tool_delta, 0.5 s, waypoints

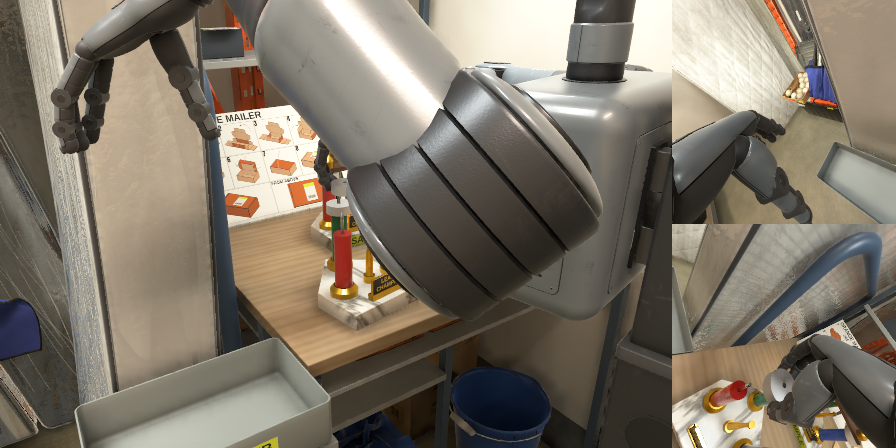R 9 276 864, 6 99 15, -90 -2 43, 41, tips 17 17 123, 26 75 125, 6 74 124, -14 43 56. L -186 102 501, 1 100 1, 100 -1 7, 96, tips 17 13 122, 29 -106 123, 6 -107 125, -18 -107 121. Base. Camera 509, -1 38 93, 100 3 0

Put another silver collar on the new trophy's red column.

R504500515500500500485t501518497i499489498m500490497r500500500 L501501500 B500500500
